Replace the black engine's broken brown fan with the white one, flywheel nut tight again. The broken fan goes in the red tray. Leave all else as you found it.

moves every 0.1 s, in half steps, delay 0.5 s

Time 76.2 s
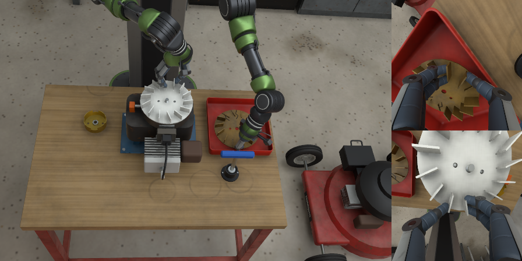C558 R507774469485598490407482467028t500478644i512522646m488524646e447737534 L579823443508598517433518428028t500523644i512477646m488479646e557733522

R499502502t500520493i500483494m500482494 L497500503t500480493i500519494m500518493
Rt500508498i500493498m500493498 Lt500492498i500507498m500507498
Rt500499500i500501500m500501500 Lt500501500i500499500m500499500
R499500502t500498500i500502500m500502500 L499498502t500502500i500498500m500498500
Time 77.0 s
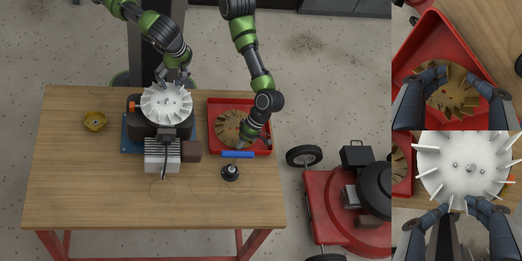C558 R507776469485598490407483467031t500477644i512524646m488526646e447737534 L579822443508598517433518428031t500524644i512475646m488477646e557733522

R490436502500510497500t500478501i500522500m500520500 L497428503487510497500t500526501i500476500m500474500
R479418500500518497500m500514500 L497402503478516495500t500527500i500473500m500472500
R448424493500528494500 L496384502471524491500t500526500i500477500m500476500
R417446487500536494500t500497500 L493380499466526490500t500518501i500477500m500478500
R388474481501542493500 L488394490464528490500t500510500m500485499
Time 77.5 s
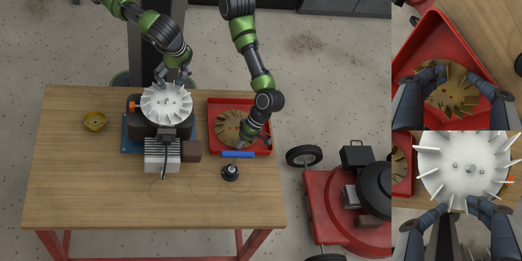C558 R507774468485598490407483467047t500468645i512531646m488532646e447737534 L579821443509598517433518428047t500533645i512468646m488469647e557734524

R372494481501546493500 L483412480464530490500t500506499
R366506479501546493500 L480432470462530489500
R366512479499546492500 L479446466462530489500
R368518480499546492500 L477458462462530489500
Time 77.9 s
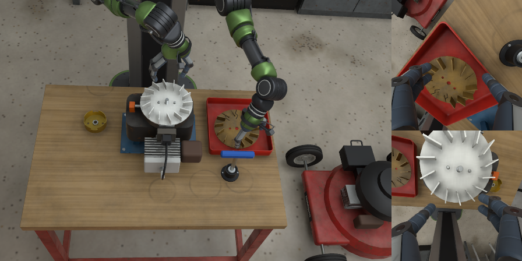C558 R503763468486599492404485477082t500450645i512549647m488549646e446737534 L579806443513599503427512433111t500566646i512438647m488438647e553737534

R372524481501546493500 L477466459462530489500
R376538482500546494500 L475472455462530489500
R382554482500546494500 L473478454462528489500
R394576484500544494500 L473482454464528490500
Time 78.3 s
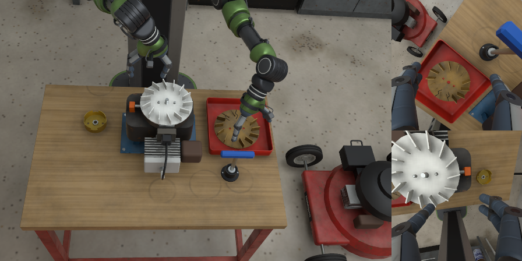C558 R483762464489599496401489502083t500449645i512550646m488549646e439738541 L577792439517597481417503444126t500574645i512426647m488426646e550738541

R405592485500542494500 L473484454462530492500
R422608490500538494500 L475484453461530491500
R440620491498534496500 L475484453461530491500
R457628495500530497500 L475490453462528489500
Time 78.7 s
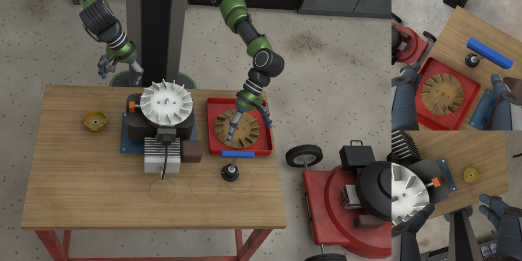C558 R462766461493600498404494527083t500449645i512550646m488549646e436739548 L573786432518589458409498459126t500575645i512426647m488426646e549738544

R469632497500526497500 L478498455464528490500
R480632499500522497500 L483522465466526490500
R489626501498518499500 L488542477471524491500
R496604502498514499500 L493552489481516495500
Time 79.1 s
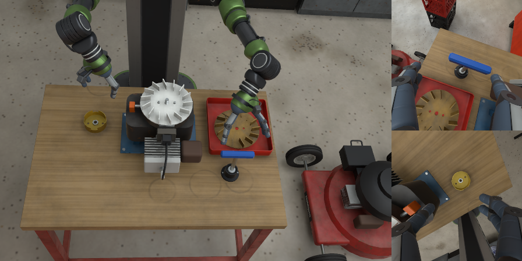C558 R447781458497600500413498549083t500449645i512550646m488549646e436739553 L568783423513577438403497475126t500575645i512426647m488426646e549738543

R499578502498510499500 L497548497488508498500
R499548502 L499536502
R499528502 L499524502
R500514503 L499514502
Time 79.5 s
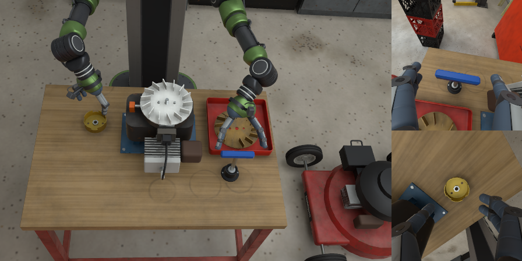C558 R442803457499600501421499561083t500449645i512550646m488549646e436739553 L565784416506563423400499491126t500575645i512426647m488426646e550738541

R500508503 L499508502
hold
hold
hold
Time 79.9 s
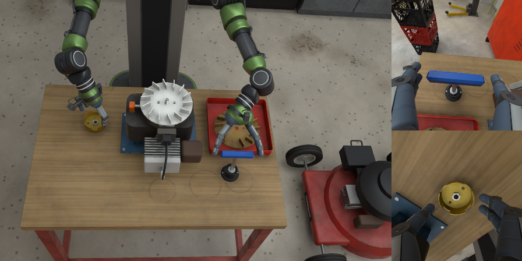C558 R442815457500600500424500565083t500449645i512550646m488549646e436739552 L564792414503557418400500496126t500575645i512426647m488426646e551738539

hold
hold
hold
R500498500
